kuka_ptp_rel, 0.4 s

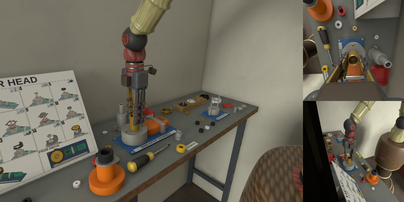R joints 11 17 34 87 1 41 -86, 596 -110 101, 0 1 -100, 96 -27 0, 34. Torso joints 262. Camera 212 401 411, 49 -80 -36, -85 -53 3

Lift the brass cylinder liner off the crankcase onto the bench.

PTP_REL {A1 0.09, A2 -3.38, A3 -2.29, A4 0.67, A5 -0.04, A6 4.97, A7 -0.03}
GRIP(21.4)
